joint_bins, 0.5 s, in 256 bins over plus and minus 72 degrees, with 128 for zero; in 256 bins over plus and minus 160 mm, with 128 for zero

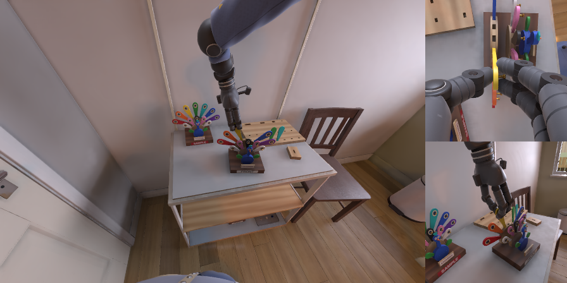R joints 138 4 -129 107 -64 38 -6, 681 -12 968, 0 -28 -96, -100 -9 2, 1, tips 0 -13 176, 15 9 178, -15 11 178. Torso joints 512. Base. Camera 139 11 1335, 74 12 -66, 15 -99 0

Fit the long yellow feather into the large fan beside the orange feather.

126 129 127 129 129 126 128 0 128 128 128 128 128 128 128 128 128 128 128 128 128
